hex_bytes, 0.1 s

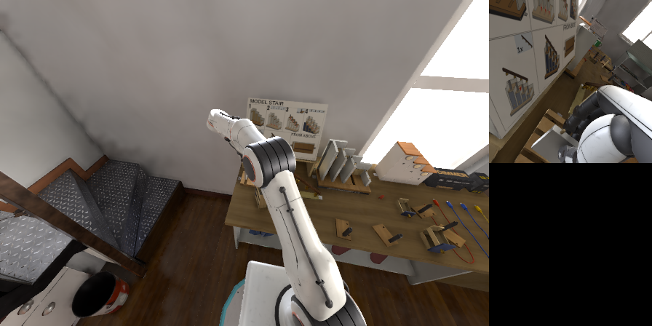R 21 636 625, 0 100 1, 98 0 -18, 6, tips 22 50 176, 33 78 178, 9 77 178, -14 58 85, -30 58 76. Base. Camera 793, 0 71 70, 100 0 0

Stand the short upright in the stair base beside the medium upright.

78787E6CF800800800FFF8008008008008008008008008008018047F2800800800800800800
